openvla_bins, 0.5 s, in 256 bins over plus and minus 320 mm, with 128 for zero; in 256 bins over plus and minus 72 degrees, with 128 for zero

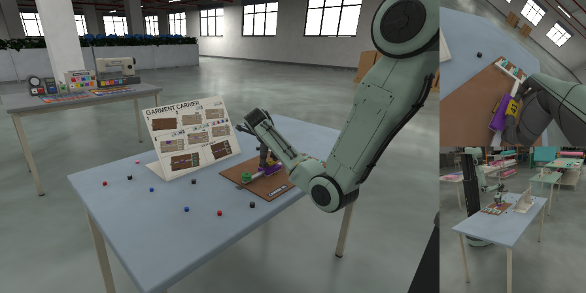R 214 76 1078, 3 91 42, 76 -29 58, 21, tips 22 29 129, 23 83 130, 8 54 76, -13 51 67. Base. Camera 1387, 0 -92 -40

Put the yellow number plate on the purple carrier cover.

128 131 130 129 129 128 12 128 128 128 128 128 128 128 128 128 128 128 128 128 128 128
